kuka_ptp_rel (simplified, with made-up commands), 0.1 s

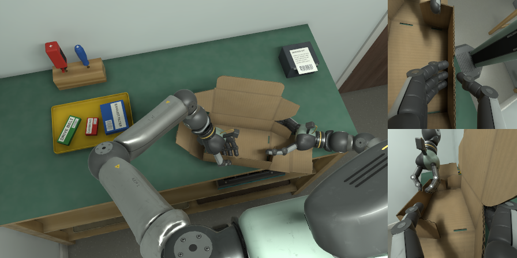R joints 1 47 -37 89 -25 38 114, 454 -130 895, 38 92 -10, 92 -38 -5, 117, tips 0 -68 145, 23 66 147, 0 66 147, -23 66 146. L joints 63 31 -88 88 -68 12 121, 407 38 882, -39 -44 -81, -89 42 19, 15, tips 0 17 143, 23 -16 146, 0 -16 146, -23 -17 146. Torso joints 846. Base. Camera 48 245 2004, 40 -9 -91, -22 -98 0

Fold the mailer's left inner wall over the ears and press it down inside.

R: PTP_REL {A1 -0.04, A2 0.01, A3 0.01, A4 0.05, A5 0.02, A6 -0.04, A7 -0.01}
R: GRIP(116.1)
L: PTP_REL {A1 -0.21, A2 2.08, A3 0.96, A4 3.09, A5 0.94, A6 -1.17, A7 0.63}
L: GRIP(22.4)
L: SET_index({index_x 0.0, index_y -1.3, index_z 0.9})
L: SET_middle({middle_x 0.0, middle_y -1.4, middle_z 0.3})
L: SET_ring({ring_x 0.0, ring_y -1.3, ring_z 0.3})
